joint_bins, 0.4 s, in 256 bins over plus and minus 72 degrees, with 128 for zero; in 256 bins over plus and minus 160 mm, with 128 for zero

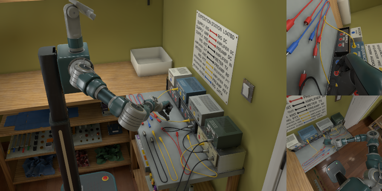R joints 68 57 -101 115 16 -30 14, 530 -109 74, 60 -14 -79, 29 95 5, 11, tips 18 28 106, 17 65 108, 6 43 74, -10 40 65, -21 39 59. Torso joints 728. Base. Camera 72 -1411 1031, 19 84 -51, 97 -23 -1

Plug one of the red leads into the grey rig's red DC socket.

110 105 144 139 113 58 164 29 128 128 128 128 128 128 128 128 128 128 128 128 128 128 128 128 128 128 128
